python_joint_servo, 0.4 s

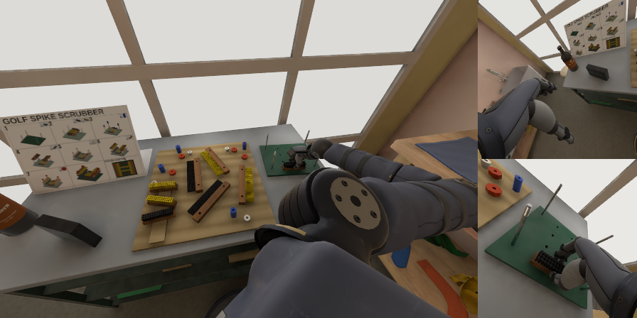R joints 107 136 -123 109 48 -42 39, 217 -653 41, 2 -2 -100, 69 -72 3, 17, tips 14 29 123, 23 61 124, 5 61 122, -10 43 56, -22 41 51. L joints 4 118 36 119 110 -79 43, 397 310 460, 0 -1 -100, -100 0 0, 96, tips 15 12 123, 21 -106 124, 4 -106 125, -13 -107 122, -28 -104 102. Torso joints 777. Base. Head -52 44. Camera 96 -57 605, 44 -57 -70, -79 -61 0
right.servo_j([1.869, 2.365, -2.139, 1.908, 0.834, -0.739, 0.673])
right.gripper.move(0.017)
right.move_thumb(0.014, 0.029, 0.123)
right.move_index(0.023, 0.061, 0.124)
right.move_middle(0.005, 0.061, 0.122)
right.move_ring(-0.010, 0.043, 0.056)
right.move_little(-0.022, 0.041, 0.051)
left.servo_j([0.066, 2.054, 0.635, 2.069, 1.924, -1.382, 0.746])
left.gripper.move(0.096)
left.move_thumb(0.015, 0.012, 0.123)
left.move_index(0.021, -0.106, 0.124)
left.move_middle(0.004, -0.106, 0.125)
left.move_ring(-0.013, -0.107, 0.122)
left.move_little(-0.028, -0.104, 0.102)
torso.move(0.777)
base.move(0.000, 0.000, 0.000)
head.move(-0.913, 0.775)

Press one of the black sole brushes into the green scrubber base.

right.servo_j([1.839, 2.362, -2.116, 1.918, 0.870, -0.755, 0.667])
right.gripper.move(0.002)
right.move_thumb(0.016, 0.045, 0.120)
right.move_index(0.023, 0.057, 0.123)
right.move_middle(0.006, 0.056, 0.122)
right.move_ring(-0.010, 0.043, 0.055)
right.move_little(-0.021, 0.041, 0.052)
left.servo_j([0.063, 2.062, 0.639, 2.063, 1.930, -1.382, 0.744])
torso.move(0.776)
